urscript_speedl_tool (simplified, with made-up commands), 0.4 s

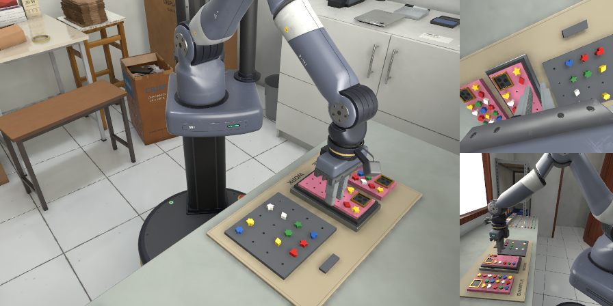R 226 580 631, 0 100 -1, -78 0 -63, 18. Base. Camera 1470, 0 59 81, 100 1 0

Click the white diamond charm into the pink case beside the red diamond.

speedl(in_tool([-0.120, 0.185, 0.019, 0.00, 0.00, 0.69]), a=5)
rq_move(212)
set_base([0.000, 0.000, 0.000])
